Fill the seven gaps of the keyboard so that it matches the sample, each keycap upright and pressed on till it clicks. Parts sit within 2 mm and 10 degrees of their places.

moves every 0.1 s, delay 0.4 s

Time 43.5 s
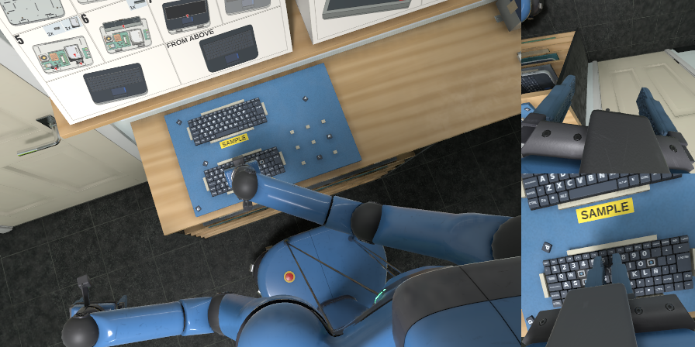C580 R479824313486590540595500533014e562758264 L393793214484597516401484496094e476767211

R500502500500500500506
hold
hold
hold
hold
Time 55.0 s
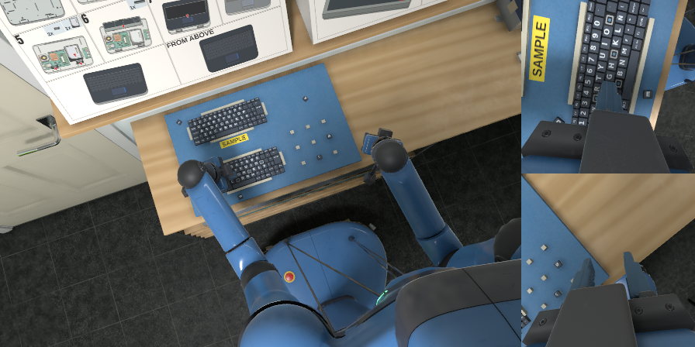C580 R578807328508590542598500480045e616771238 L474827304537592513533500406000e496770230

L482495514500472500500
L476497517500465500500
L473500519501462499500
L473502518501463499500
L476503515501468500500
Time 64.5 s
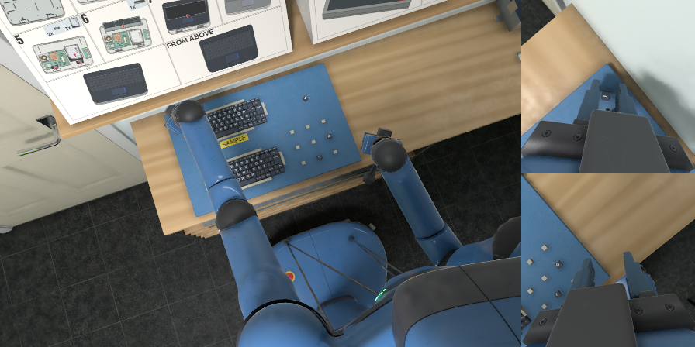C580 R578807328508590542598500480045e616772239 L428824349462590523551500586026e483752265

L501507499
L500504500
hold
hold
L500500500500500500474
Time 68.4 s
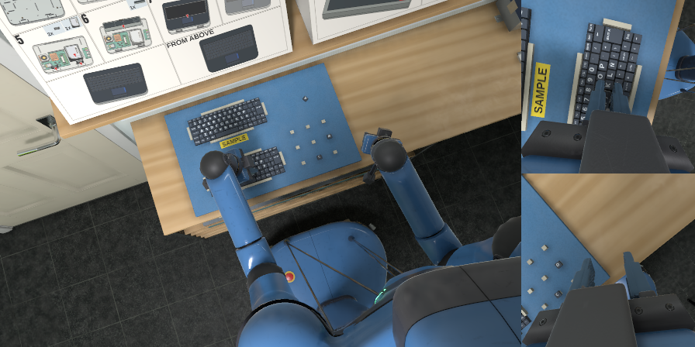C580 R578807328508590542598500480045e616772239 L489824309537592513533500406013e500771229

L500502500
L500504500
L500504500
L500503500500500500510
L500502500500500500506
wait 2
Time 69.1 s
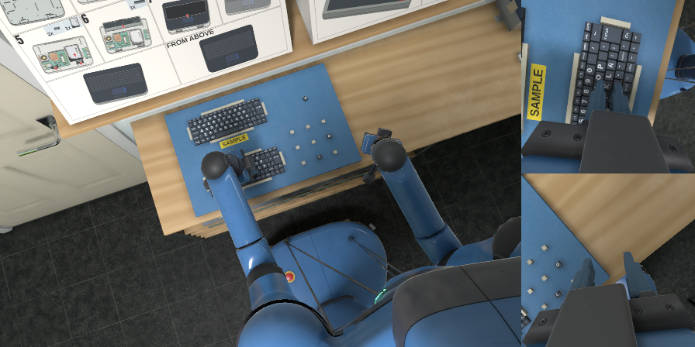C580 R578807328508590542598500480045e616772239 L490826309537592513533500406013e500771229

hold
hold
hold
hold
L500497500
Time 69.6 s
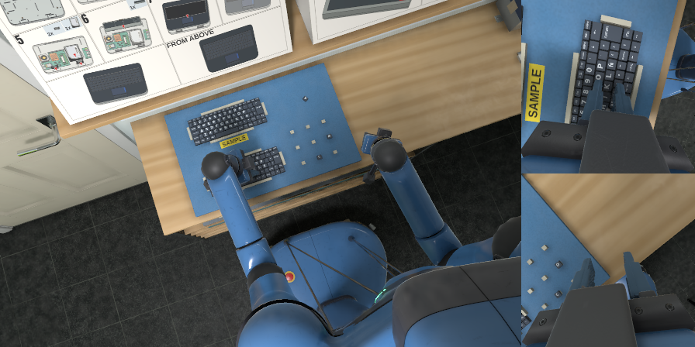C580 R578807328508590542598500480045e616772239 L489826309537592513533500406019e500771229

L500495500500500500481
hold
hold
hold
hold
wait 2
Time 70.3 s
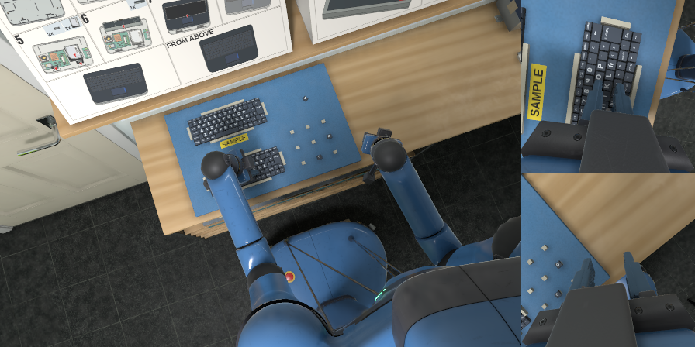C580 R578807328508590542598500480045e616772239 L489825309537592513533500406006e500771229

L500502500
L501504500
L501506500
L500507500
hold
L500506500
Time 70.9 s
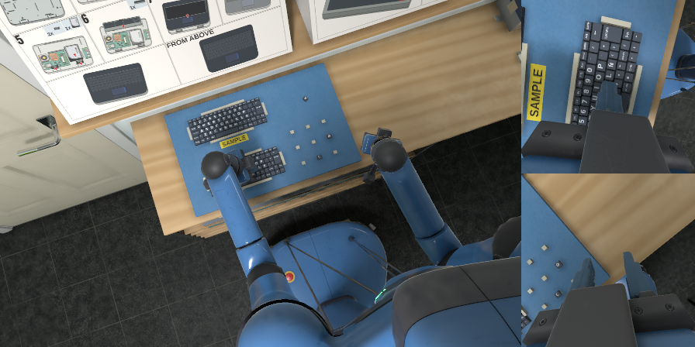C580 R578807328508590542598500480045e616772239 L490826309537592513533500406000e500771229

hold
hold
L500497500
L501488502500500500528
L508482511500497500500
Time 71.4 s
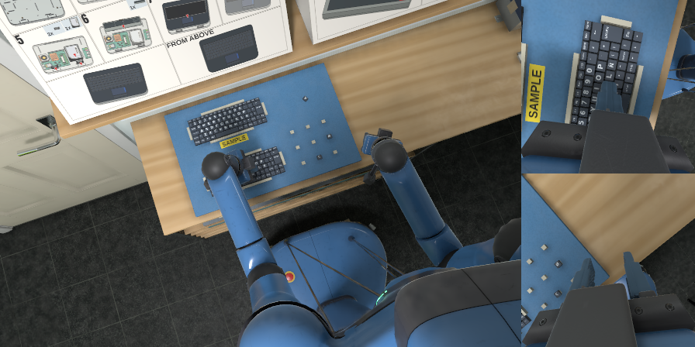C580 R578807328508590542598500480045e616771238 L490827309537592513533500406000e500771229

L517482522500494500500
L527485535501491499500
L535488546501488499500
L539491551501487499500
L539495552501486498500
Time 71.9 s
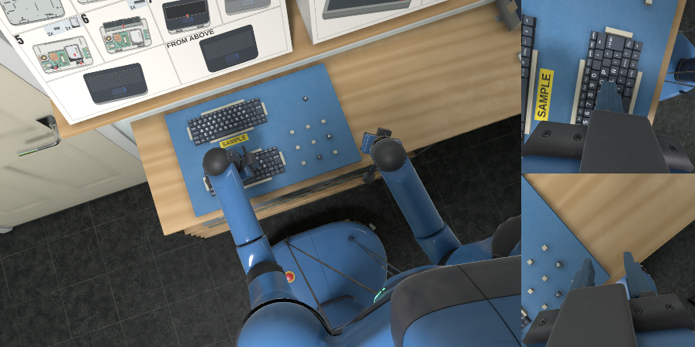C580 R578807329508590542598500480045e616772239 L493821314537592515537500407011e500771231

L538499552501486498500
L538501552501486499500
L538504551501487499500
L537508549502487499500
L531511542502489499500
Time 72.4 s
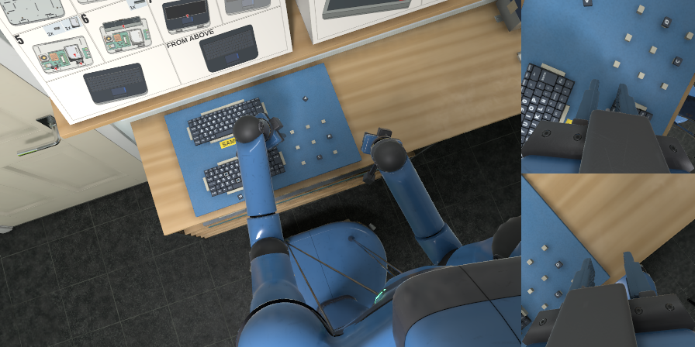C580 R578807329508590542598500480045e616772239 L513817342534591524559500419028e503766248

L523513532501492499500
L514512520501495500500
L507509510
L502505504
L500501501
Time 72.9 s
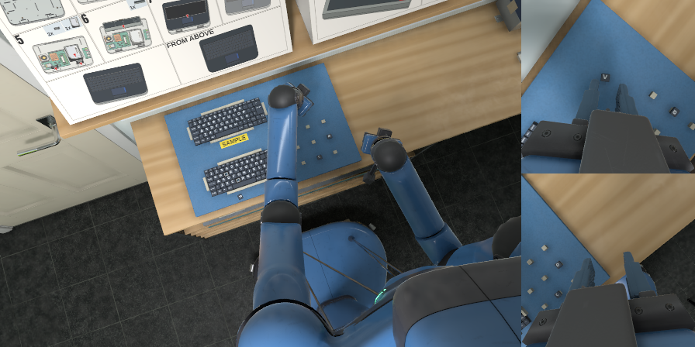C580 R578807329508590542598500480045e616772239 L530822366530590532574500433028e509754269

hold
hold
L500504500
L499508500
L499507500
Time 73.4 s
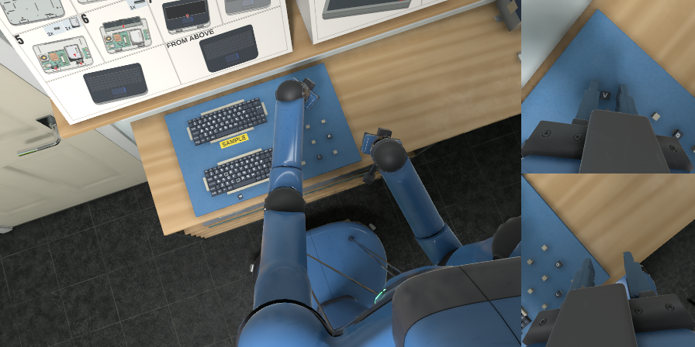C580 R578807328508590542598500480045e616772239 L532824369529590533575500434028e511751272

L500504499
L500502499500500499500
hold
hold
L500499501500500500472
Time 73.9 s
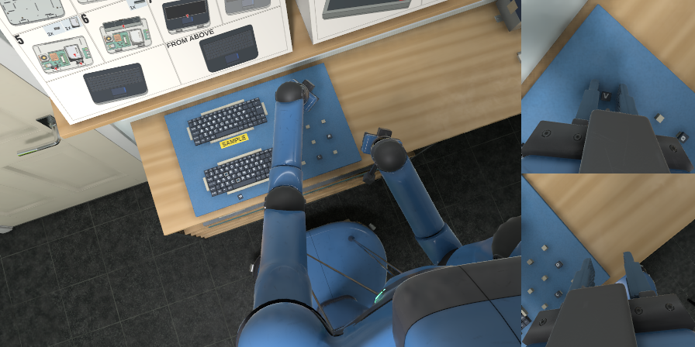C580 R578807329508590542598500480045e616772239 L532827369529590533575501434028e511750273

hold
hold
hold
hold
hold
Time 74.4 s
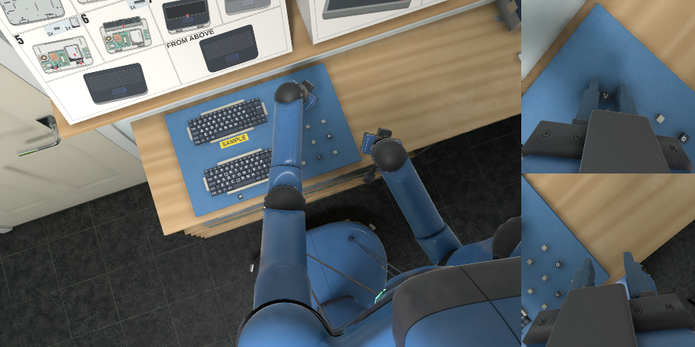C580 R578807328508590542598500480045e616772239 L532828369529590533575500434028e510750274

hold
hold
L500494499
L499487498
L492484491500495501500
L483485480499490501500
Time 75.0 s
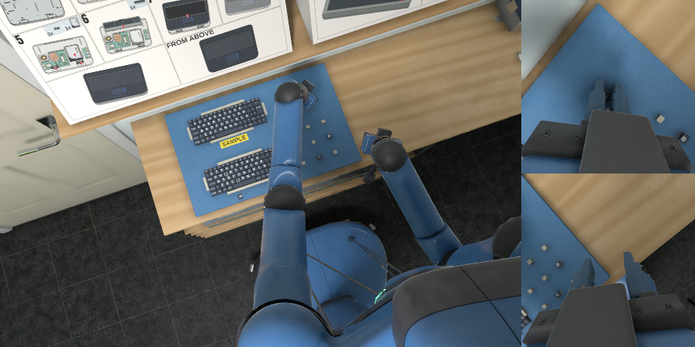C580 R578807328508590542598500480045e616772239 L532828369529590533575500434014e510750274

L472486468499485500500
L464487461499480500500
L460491456499478500500
L458495454499477501500
L458498453498477501500
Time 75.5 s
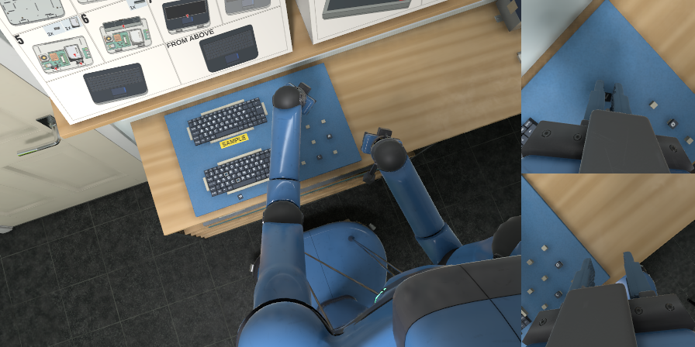C580 R578807329508590542598500480045e616772239 L525820361524590536584500445014e508760260

L458499453498477500500
L458502453499477500500
L457504452499477501500
L457507452498477501500
L458510453498478500500
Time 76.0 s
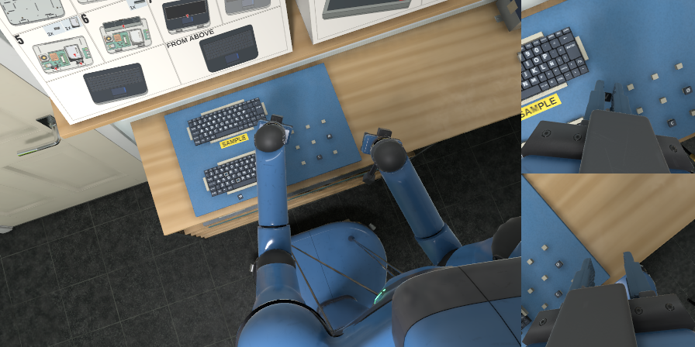C580 R578807328508590542598500480045e616772239 L503816335507591541599500485014e506771232

L465512460499482500500
L473513468499486500500
L482512479499491501500
L490510489499495501500
L496506496500498500500
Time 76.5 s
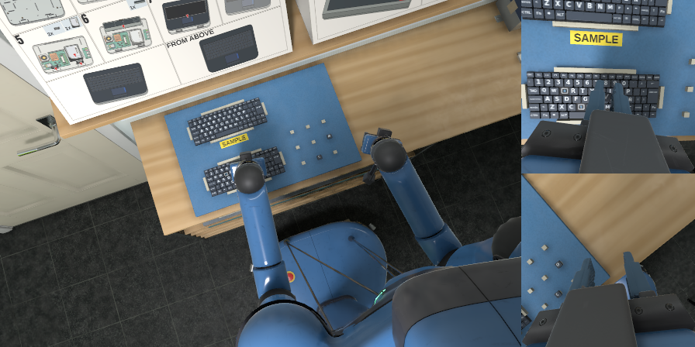C580 R578807328508590542598500480045e616772239 L482820310491592539597499524014e508772211

hold
L500500499
L500500499
hold
L500502500
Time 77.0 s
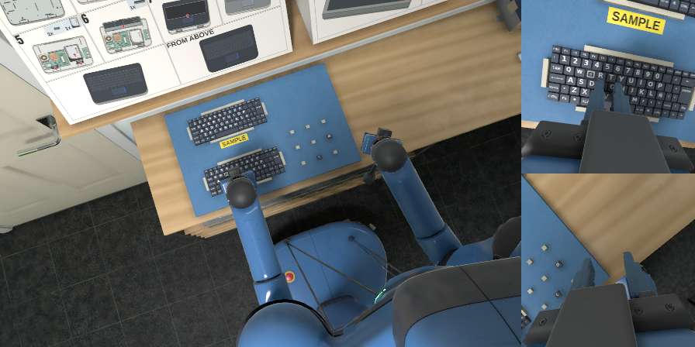C580 R578807329508590542598500480045e616772239 L477824304487592537594500533014e509772206

L500504501
L500504501
L500503500500500500510
L500502500500500500506
hold
hold
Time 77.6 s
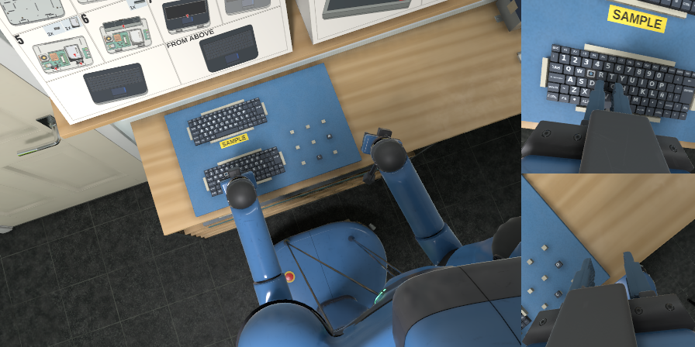C580 R578807328508590542598500480045e616772239 L477826304487592537594500533014e509772207

hold
hold
hold
hold
L500498499
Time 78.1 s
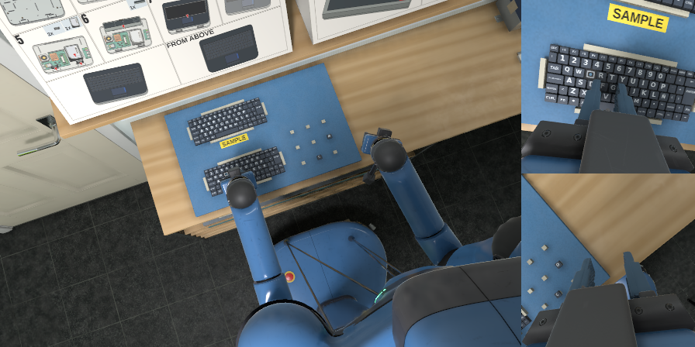C580 R578807328508590542598500480045e616772239 L477826304487592537594500533020e509772207

L500496499500500500480
L500497500
hold
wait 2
L500502500
L500504500
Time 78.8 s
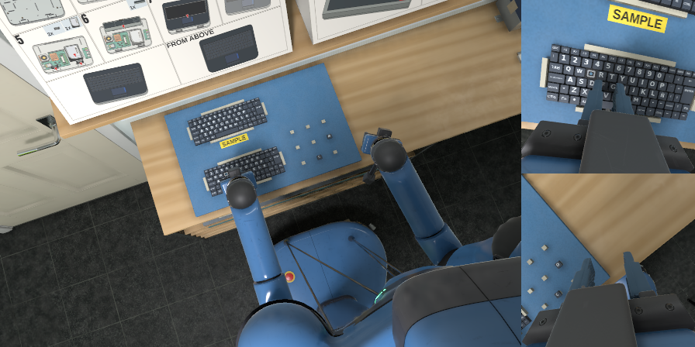C580 R578807328508590542598500480045e616772239 L477825304487592537594500533005e509772207

L500506500
L500507499
L500507499
hold
hold
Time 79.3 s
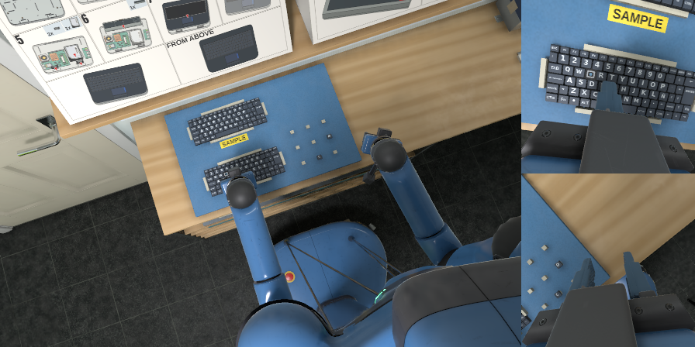C580 R578807328508590542598500480045e616771239 L477826304487592537594500533000e509772207

L500497499
L500489499499500500526
L498488498500497500500
L497493495500493500500
L497498492499491500500
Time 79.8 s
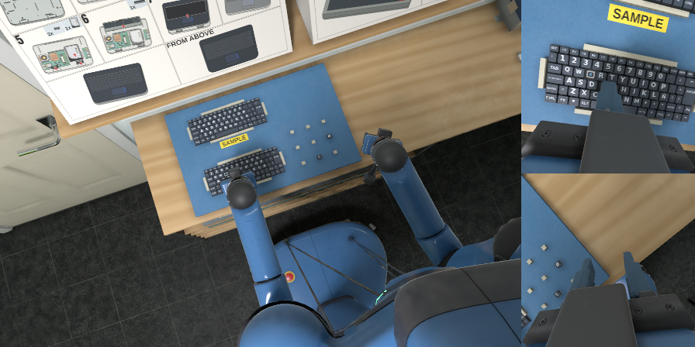C580 R578807328508590542598500480045e616772238 L477826304487592537594500533000e510772206

L497499493499491500500
L497500495500494500500
L499501497500496499500
L499501498
hold
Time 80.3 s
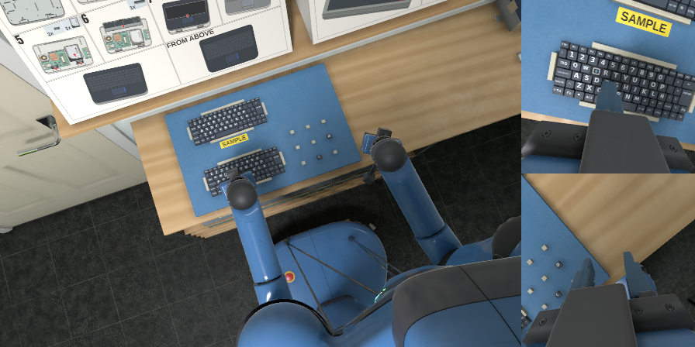C580 R578807328508590542598500480045e616772239 L476823301483592535590500543000e510772205

hold
hold
hold
hold
B496500500
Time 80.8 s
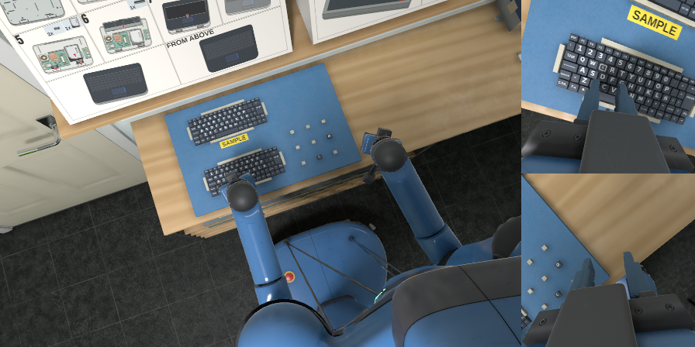C580 R578807328508590542598500480045e616772239 L475823300482592534588500547026e510772205

B485500500
B474500500
B472500500
B482500500
hold
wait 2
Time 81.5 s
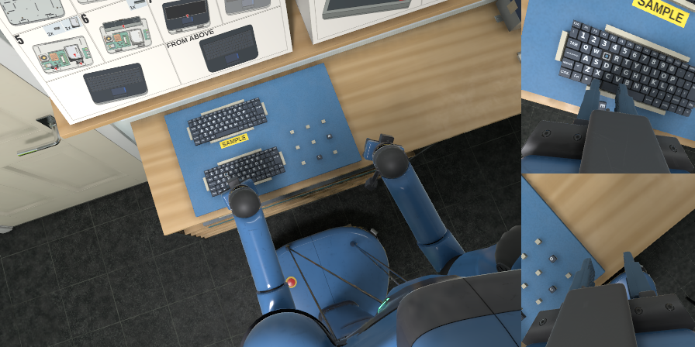C580 R581807320508590542598500480045e619772230 L478823292482593533588500547026e513772196

L499503505499500500500
hold
hold
hold
hold
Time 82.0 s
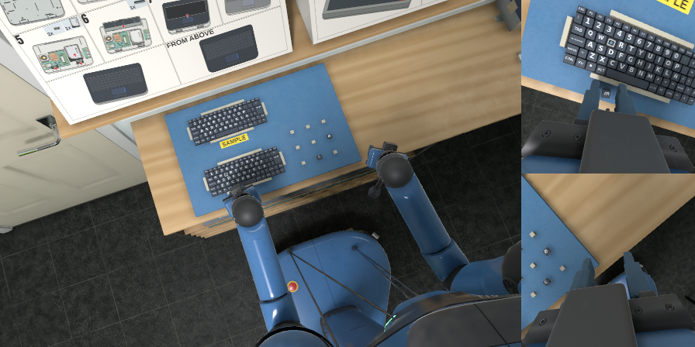C580 R581808320509591541598500480045e619772229 L478824292482593533588500547026e513772195

hold
hold
L499502503
L499503502
L500507500
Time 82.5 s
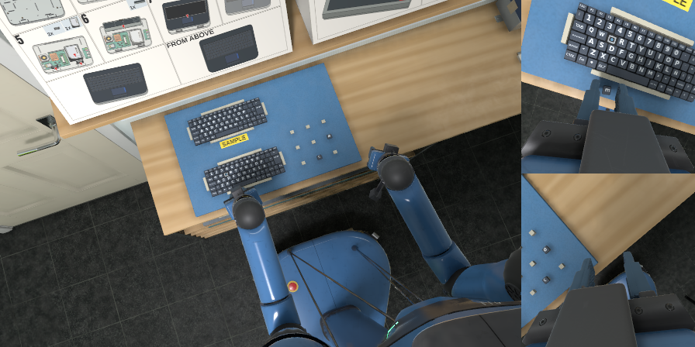C580 R582807318508590542598500480045e619772228 L479823290482592534588500547026e513772195

L500511500
L500510501
L499505501
L500502500
hold
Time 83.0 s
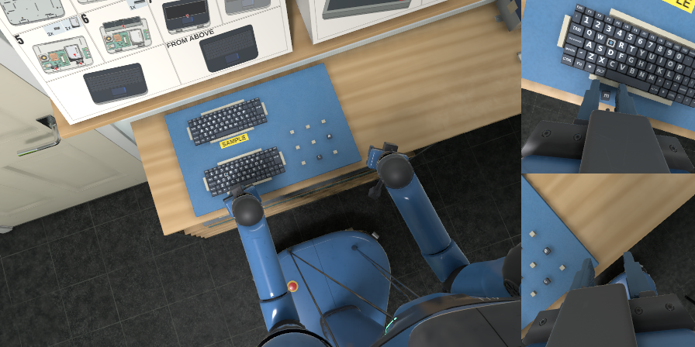C580 R582807318508590542598500480045e619772229 L478827291482592534588500547026e513772196

hold
L499501500499500500474
hold
hold
hold
